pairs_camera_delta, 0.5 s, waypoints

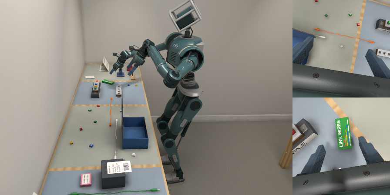R -296 -234 2096, -57 60 55, 36 -42 83, 70. L -113 -181 1549, -61 73 30, -12 -47 88, 110. Base. Camera 906, 6 -89 -46

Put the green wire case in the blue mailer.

R: position x=-36 y=+28 z=+31 rotation rx=-0.1 ry=+4.3 rz=+2.8 | L: position x=+0 y=+0 z=+0 | base forward=+0 left=+0 turn_left=+0.0
